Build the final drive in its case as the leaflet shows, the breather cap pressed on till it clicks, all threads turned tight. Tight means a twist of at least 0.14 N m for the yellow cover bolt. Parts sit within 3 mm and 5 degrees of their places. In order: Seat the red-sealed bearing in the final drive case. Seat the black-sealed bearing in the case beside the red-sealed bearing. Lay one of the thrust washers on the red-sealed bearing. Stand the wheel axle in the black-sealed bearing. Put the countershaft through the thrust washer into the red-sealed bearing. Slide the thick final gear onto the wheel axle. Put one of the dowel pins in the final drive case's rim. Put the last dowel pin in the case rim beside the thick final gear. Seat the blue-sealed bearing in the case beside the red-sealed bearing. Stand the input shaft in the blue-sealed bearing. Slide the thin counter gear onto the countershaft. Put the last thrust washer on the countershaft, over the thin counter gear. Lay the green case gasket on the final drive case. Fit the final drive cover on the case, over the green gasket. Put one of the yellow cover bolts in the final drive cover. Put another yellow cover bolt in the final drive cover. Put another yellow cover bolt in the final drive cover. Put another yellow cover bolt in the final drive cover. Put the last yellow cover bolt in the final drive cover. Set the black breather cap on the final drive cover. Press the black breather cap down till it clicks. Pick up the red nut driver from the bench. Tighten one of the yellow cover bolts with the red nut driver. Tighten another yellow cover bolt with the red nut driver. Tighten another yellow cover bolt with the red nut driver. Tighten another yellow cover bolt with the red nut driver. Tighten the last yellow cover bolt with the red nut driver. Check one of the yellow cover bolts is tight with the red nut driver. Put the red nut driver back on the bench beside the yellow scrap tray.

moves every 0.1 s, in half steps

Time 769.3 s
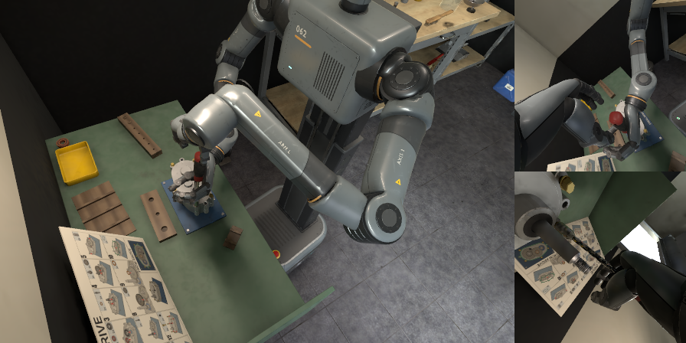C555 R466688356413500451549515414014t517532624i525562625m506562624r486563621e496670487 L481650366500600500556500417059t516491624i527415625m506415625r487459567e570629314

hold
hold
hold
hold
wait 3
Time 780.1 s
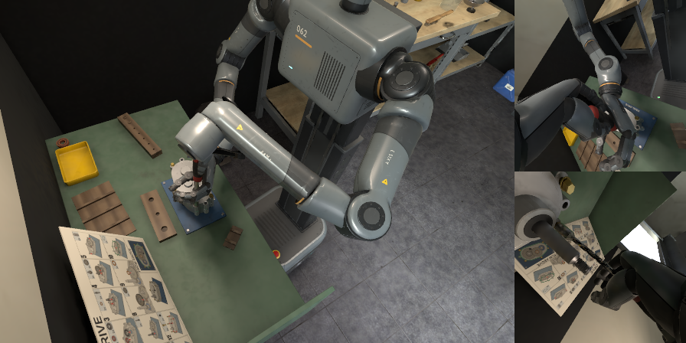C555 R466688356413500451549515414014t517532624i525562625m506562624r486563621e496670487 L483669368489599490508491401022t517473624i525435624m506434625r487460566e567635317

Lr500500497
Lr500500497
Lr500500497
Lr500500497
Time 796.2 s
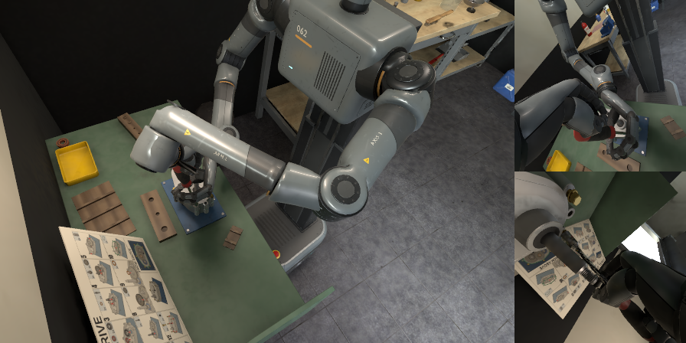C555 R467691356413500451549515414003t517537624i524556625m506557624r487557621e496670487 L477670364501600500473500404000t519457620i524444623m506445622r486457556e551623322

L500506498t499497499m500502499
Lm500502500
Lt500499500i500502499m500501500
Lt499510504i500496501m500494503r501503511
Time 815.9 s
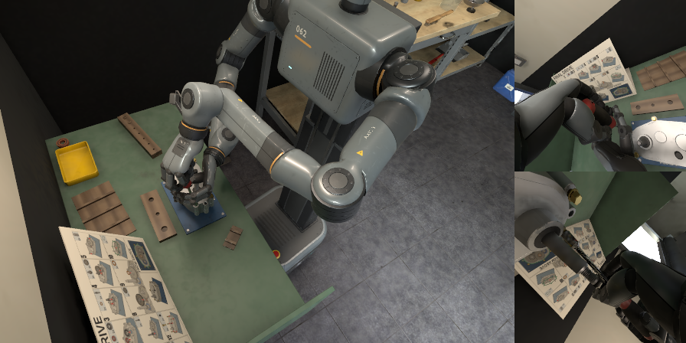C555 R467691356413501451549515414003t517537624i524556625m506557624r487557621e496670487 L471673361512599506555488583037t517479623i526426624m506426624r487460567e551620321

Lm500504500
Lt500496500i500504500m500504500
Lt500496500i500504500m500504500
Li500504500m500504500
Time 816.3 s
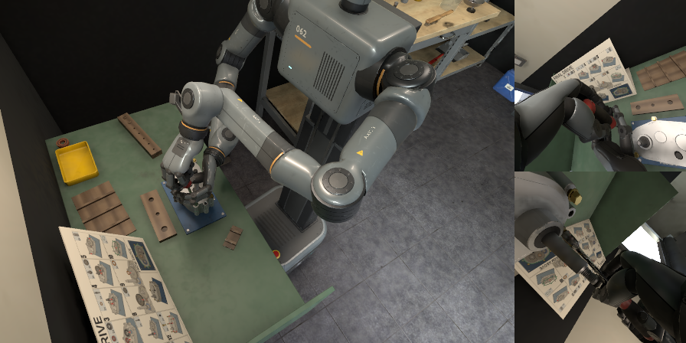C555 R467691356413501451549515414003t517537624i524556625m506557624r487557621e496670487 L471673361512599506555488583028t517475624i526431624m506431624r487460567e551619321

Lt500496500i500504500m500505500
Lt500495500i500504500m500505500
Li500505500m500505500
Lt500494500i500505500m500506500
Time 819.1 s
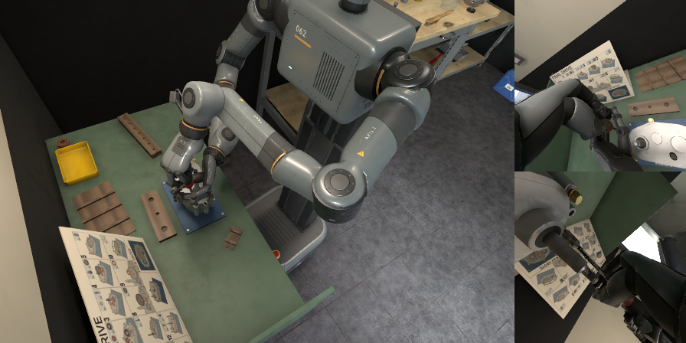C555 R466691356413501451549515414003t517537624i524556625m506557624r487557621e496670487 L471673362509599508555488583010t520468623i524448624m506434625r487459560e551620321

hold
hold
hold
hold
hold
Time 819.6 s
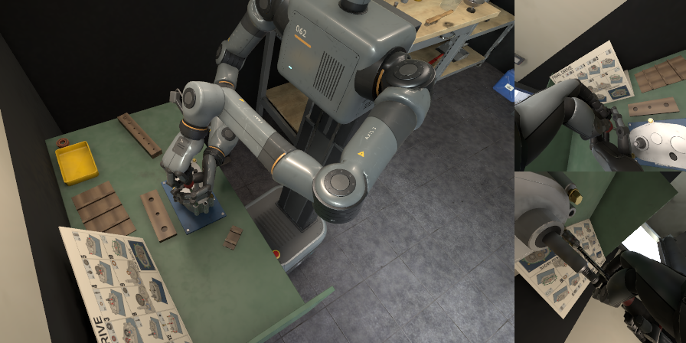C555 R466691356413501451549515414003t517537624i524556625m506557624r487557621e496670487 L471672362509599509555488583010t520468623i524448624m506434626r486457558e552620321

hold
hold
hold
hold
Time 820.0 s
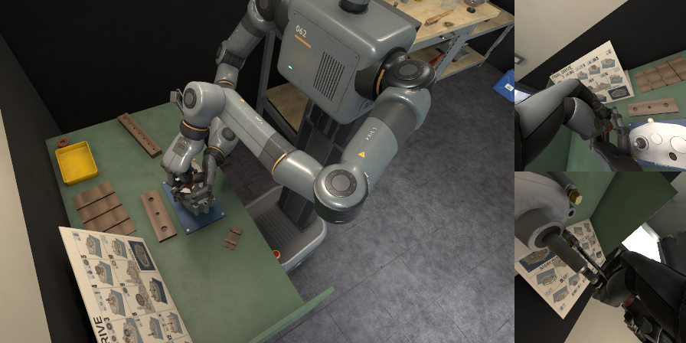C555 R466691356413501451549515414003t517537624i524556625m506557624r487557621e496670487 L471672362508599509555488583010t520468623i524448624m506434625r486457558e552620321

hold
hold
Lt497502501i500499501m500503499r500502507
Lt497500500r500502508
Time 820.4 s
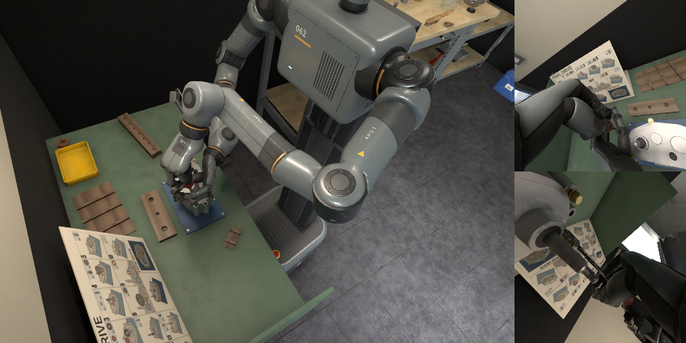C555 R466691356413501451549515414003t517537624i524556625m506557624r487557621e496670487 L471672362509599509555488583013t519469623i524448624m506433626r487459561e552620321

Lt498495499i500501500m500506498r500502505
Li500502499m500507498r500500498
Lr500500497
Lr500500497
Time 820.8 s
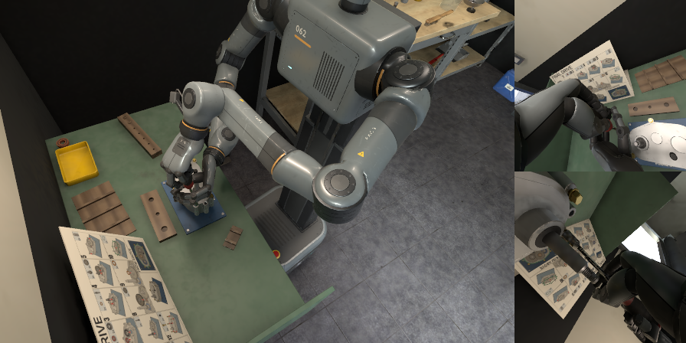C555 R466691356413501451549515414003t517537624i524556625m506557624r487557621e496670487 L471673362509599509555488583009t520467623i524449624m506433625r487459562e552620321

Lr500500497
hold
Lr500500497
Lr500499498
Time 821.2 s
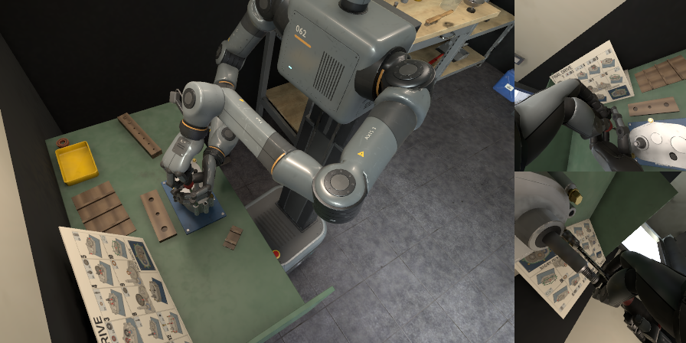C555 R466691356413501451549515414003t517537624i524556625m506557624r487557621e496670487 L471673362509599509555488583009t520466623i524449624m506433625r487458559e552620321

hold
Lr500500499
hold
hold
hold
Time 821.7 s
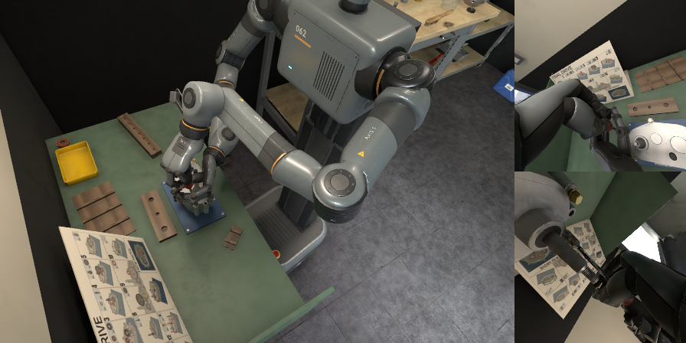C555 R466691357413501451549515414003t517537624i524556625m506557624r487557621e496670487 L471672362509599508555488583009t520466623i524449624m506433625r487457558e552620321

hold
hold
hold
hold
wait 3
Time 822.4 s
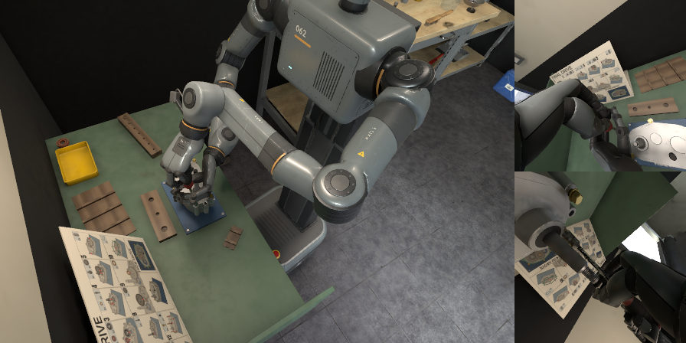C555 R466691357413501451549515414003t517537624i524556625m506557624r487557621e496670487 L471672362508599509555488583009t520466623i524449624m506432625r487457558e552620321

hold
hold
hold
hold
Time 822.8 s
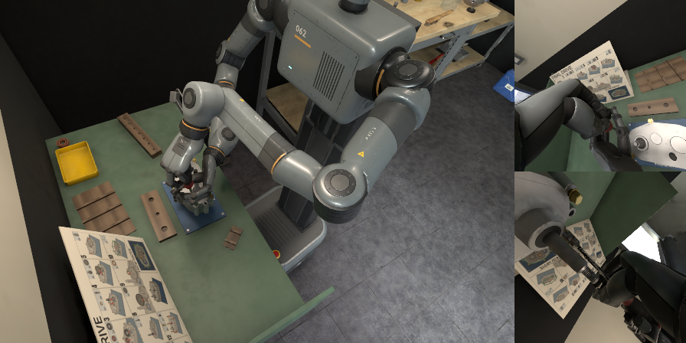C555 R466691356413501451549515414003t517537624i524556625m506557624r487557621e496670487 L471672362509599509555488583009t520466623i524449624m506432625r487457558e552620321

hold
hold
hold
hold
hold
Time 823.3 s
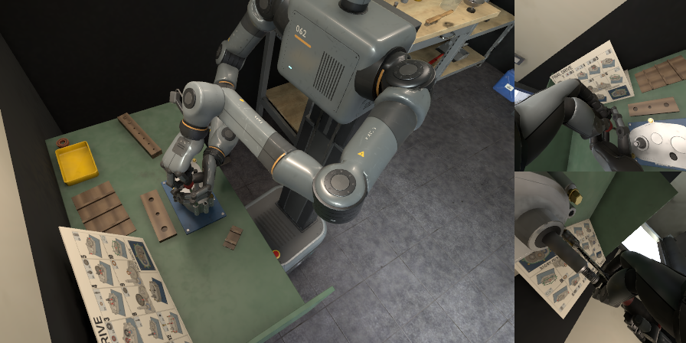C555 R466691356413501451549515414003t517537624i524556625m506557624r487557621e496670487 L471672362509599508555488583009t520466623i524449624m506433625r487457558e552620321

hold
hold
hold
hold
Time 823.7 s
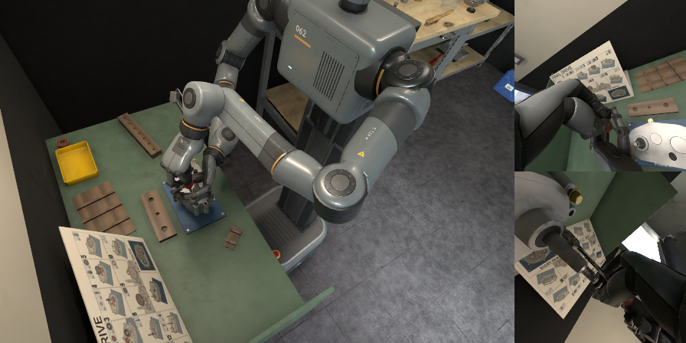C555 R466691356413501451549515414003t517537624i524556625m506557624r487557621e496670487 L471672362508599509555488583009t520466623i524449624m506432625r487457558e552620321

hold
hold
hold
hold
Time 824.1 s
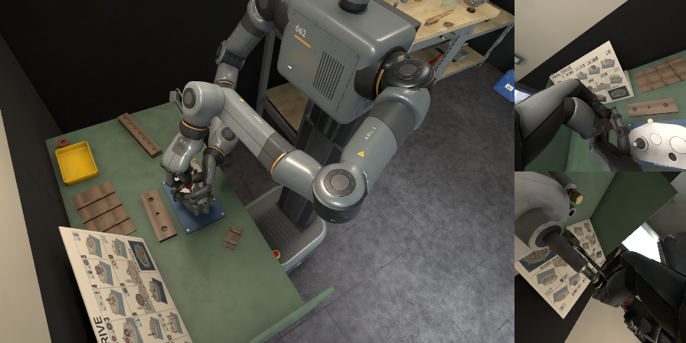C555 R466691357413501451549515414003t517537624i524556625m506557624r487557621e496670487 L470672362508599509555488583009t520466623i524449624m506432626r486457558e552620321

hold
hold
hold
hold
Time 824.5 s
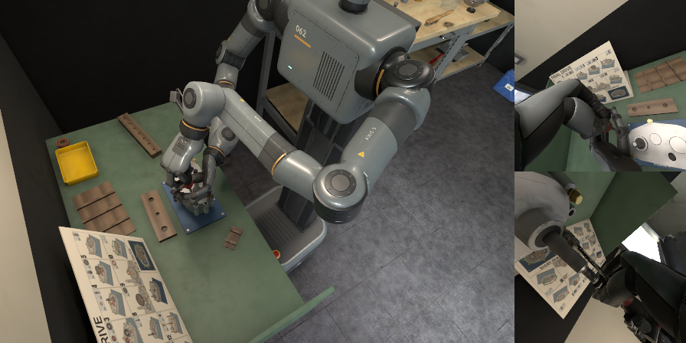C555 R466691357413501451549515414003t517537624i524556625m506557624r487557621e496670487 L470672362508599509555488583009t520466623i524449624m506432626r486457558e552620321

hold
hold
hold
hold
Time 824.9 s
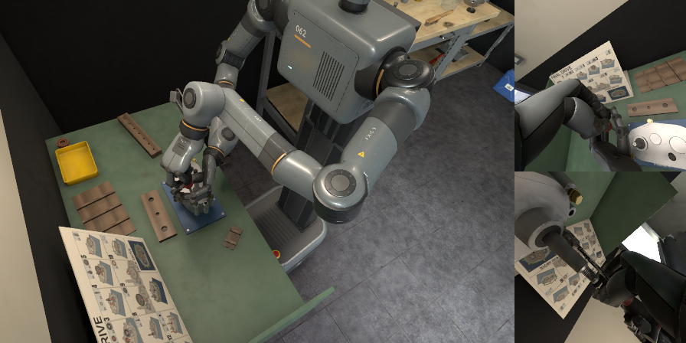C555 R466691357413501451549515414003t517537624i524556625m506557624r487557621e496670487 L470672362508599509555488583009t520466623i524449624m506432626r486457558e552620321

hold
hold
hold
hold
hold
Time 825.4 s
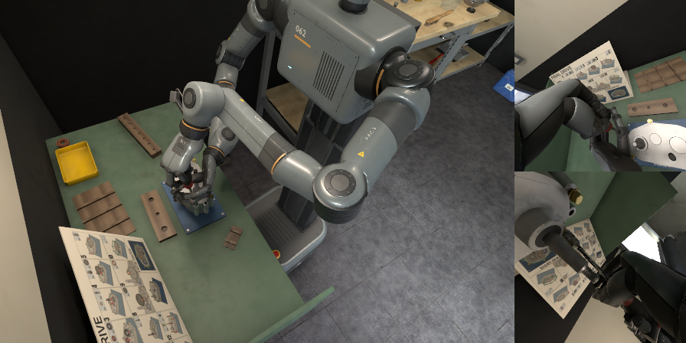C555 R466691357413501451549515414003t517537624i524556625m506557624r487557621e496670487 L470672362508599509555488583009t520466623i524449624m506432626r486457558e552620321

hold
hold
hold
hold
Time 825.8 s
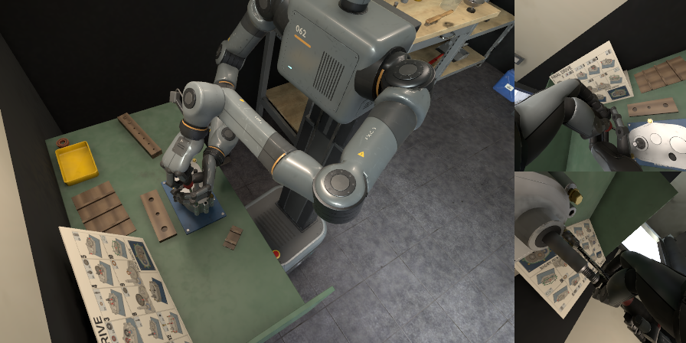C555 R466691357413501451549515414003t517537624i524556625m506557624r487557621e496670487 L470672362508599509555488583009t520466623i524449624m506432626r486457558e552620321

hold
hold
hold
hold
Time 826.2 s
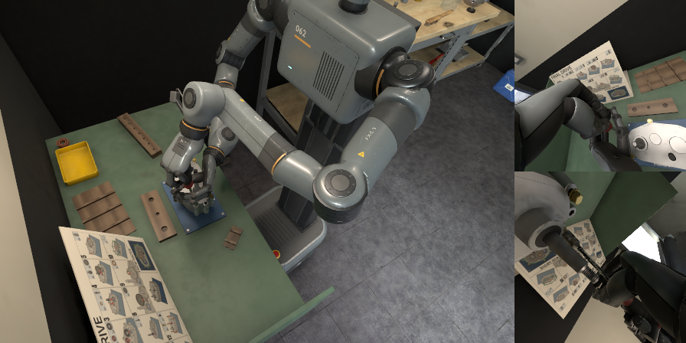C555 R466691357413501451549515414003t517537624i524556625m506557624r487557621e496670487 L471672362508599509555488583009t520466623i524449624m506432626r486457558e552620320

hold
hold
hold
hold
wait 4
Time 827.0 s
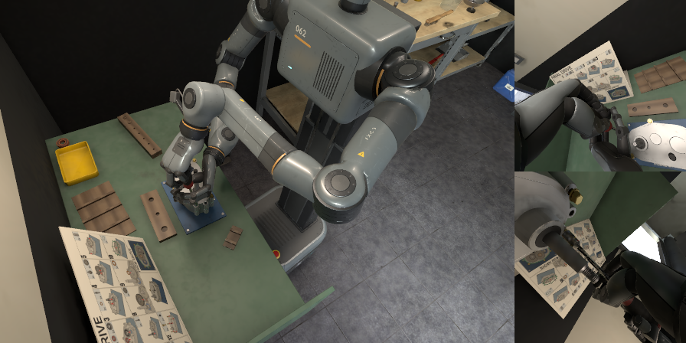C555 R466691357413501451549515414003t517537624i524556625m506557624r487557621e496670487 L471672362508599509555488583009t520466623i524449624m506432626r486457558e552620320

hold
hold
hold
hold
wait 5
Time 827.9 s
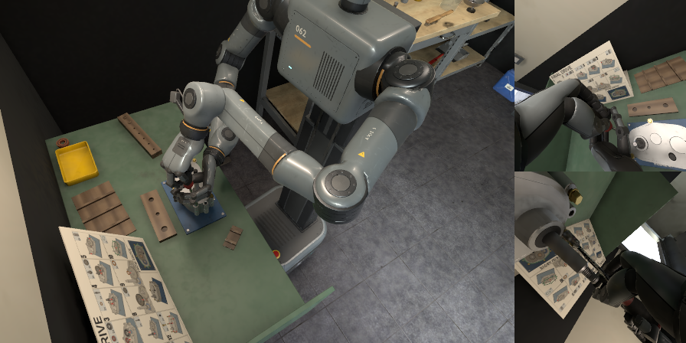C555 R466691356413501451549515414003t517537624i524556625m506557624r487557621e496670487 L471672362508599509555488583009t520466623i524449624m506432625r486457558e552620320

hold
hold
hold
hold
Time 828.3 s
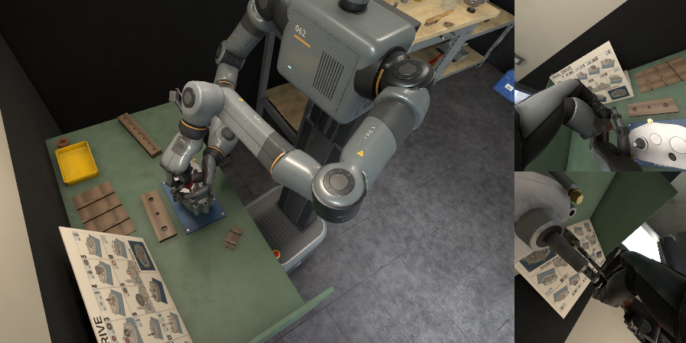C555 R466691357413501451549515414003t517537624i524556625m506557624r487557621e496670487 L470672362508599509555488583009t520466623i524449624m506431626r486457558e551620321

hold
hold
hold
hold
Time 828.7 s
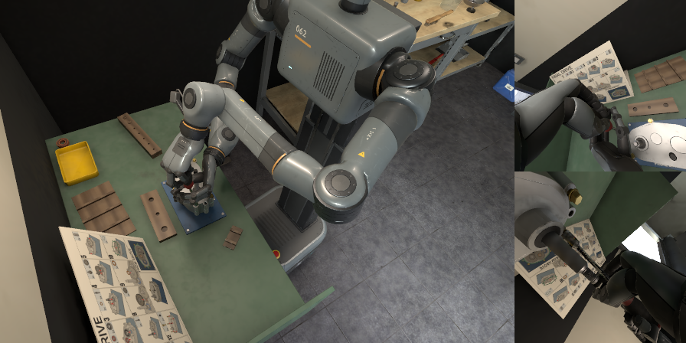C555 R466691356413501451549515414003t517537624i524556625m506557624r487557621e496670487 L471672362508599509555488583009t520466623i524449624m506432626r486457558e552620321

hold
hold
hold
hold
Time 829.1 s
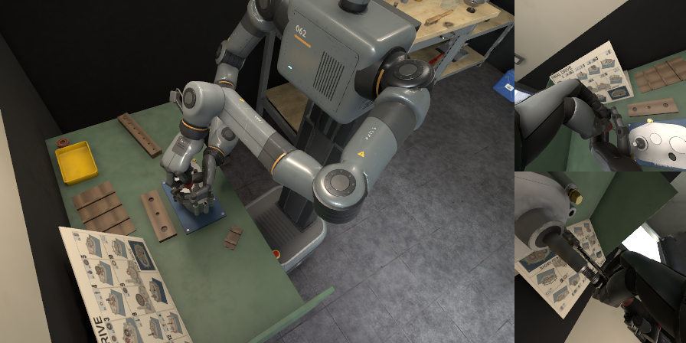C555 R466691357413501451549515414003t517537624i524556625m506557624r487557621e496670487 L471672362508599509555488583009t520466623i524449624m506432626r486457558e552620321

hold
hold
Lt497504500i501493501m500502498r500501502
Lt497514501i502480502m500494499r500501505
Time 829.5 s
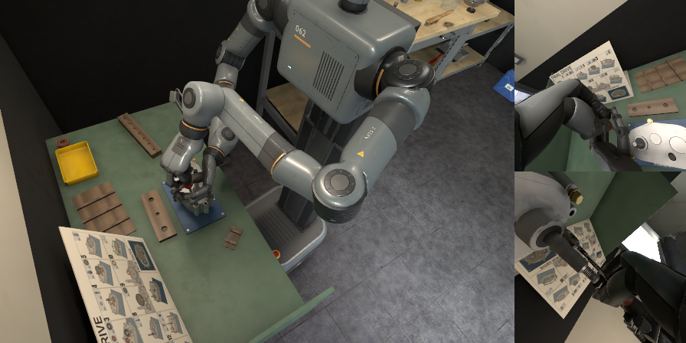C555 R466691357413501451549515414003t517537624i524556625m506557624r487557621e496670487 L471673362509599509555488583013t519468623i524446624m506430625r487458559e552620321

Lt497519501i502476501m500489499r500501506
Lt498516501i502482500r500501505
Li501487499r500501504
Lt500504500r500501503
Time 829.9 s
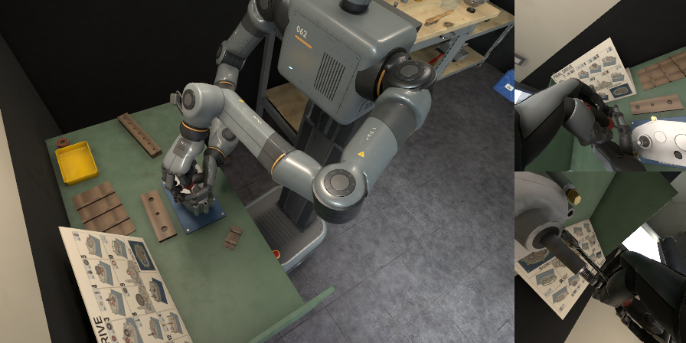C555 R467691356413501450549515414003t517537624i524556625m506557624r487557621e496670487 L472673361512599507555488583047t517485624i526423625m506420625r487459566e551620321

hold
hold
R500500500
L500498498t500501500i500499500m500499500
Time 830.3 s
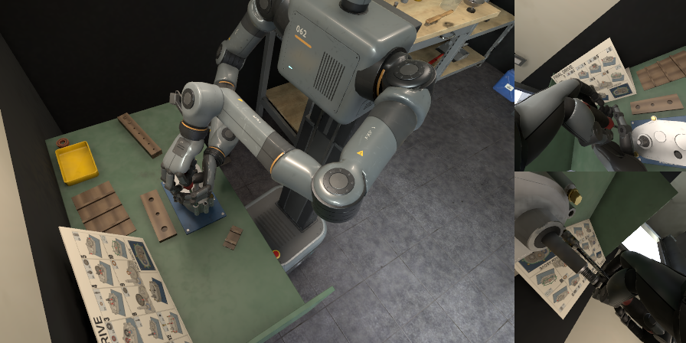C555 R467691356413501450549515414003t517537624i524556625m506557624r487557621e496670487 L472673361512599506555488583049t517486624i527420625m506420625r487459567e551620321

R500500500 L498494500
L498486500t500501500
L498476500
L496466498
